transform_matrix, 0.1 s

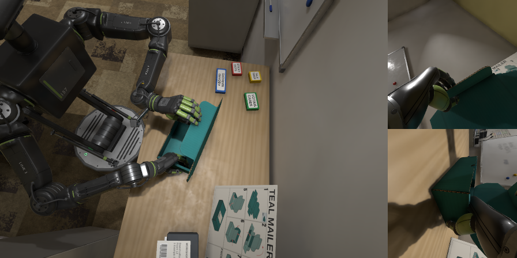R 627 -122 826, 72 -1 -69, 1 100 0, 5, tips 17 42 124, 20 62 124, 4 62 125, -13 62 122, -28 61 109. L 620 10 1032, 94 -3 -35, -35 1 -94, 21, tips 15 -30 124, 22 -65 125, 4 -66 127, -13 -65 122, -29 -65 109. Base. Camera 708 -267 1689, -11 36 -93, 92 39 4
right matrix: -0.691 0.012 0.723 0.627 0.005 1.000 -0.012 -0.122 -0.723 -0.005 -0.691 0.826; gripper: 0.005; thumb: 0.017 0.042 0.124; index: 0.020 0.062 0.124; middle: 0.004 0.062 0.125; ring: -0.013 0.062 0.122; little: -0.028 0.061 0.109
left matrix: -0.035 -0.351 0.936 0.620 -0.999 0.007 -0.034 0.010 0.005 -0.936 -0.351 1.032; gripper: 0.021; thumb: 0.015 -0.030 0.124; index: 0.022 -0.065 0.125; middle: 0.004 -0.066 0.127; ring: -0.013 -0.065 0.122; little: -0.029 -0.065 0.109
base: 0.000 0.000 0.000

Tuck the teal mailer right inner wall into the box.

right matrix: -0.677 0.012 0.736 0.628 0.003 1.000 -0.014 -0.123 -0.736 -0.007 -0.677 0.827; gripper: 0.013; thumb: 0.017 0.038 0.124; index: 0.020 0.067 0.124; middle: 0.004 0.067 0.125; ring: -0.013 0.067 0.122; little: -0.028 0.066 0.109
left matrix: -0.034 -0.417 0.908 0.611 -0.999 0.004 -0.036 0.010 0.012 -0.909 -0.417 1.041; gripper: 0.046; thumb: 0.015 -0.015 0.124; index: 0.022 -0.080 0.125; middle: 0.004 -0.080 0.125; ring: -0.012 -0.076 0.122; little: -0.026 -0.083 0.108
